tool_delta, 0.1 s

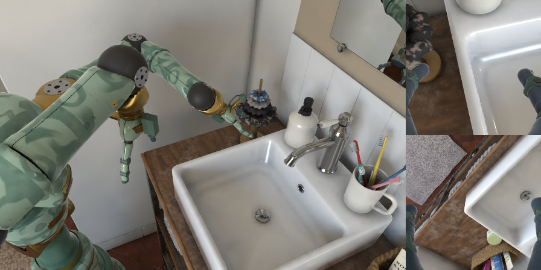R -108 425 380, 0 100 0, 36 0 93, 83, tips 0 -49 96, 0 49 97. L 120 631 680, 73 67 13, 13 5 -99, 68, tips 0 40 96, 0 -39 97. Camera 817, 0 70 71, 100 0 0

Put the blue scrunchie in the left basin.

R500500500500500500500 L512450486510507490501t500500500i500500500
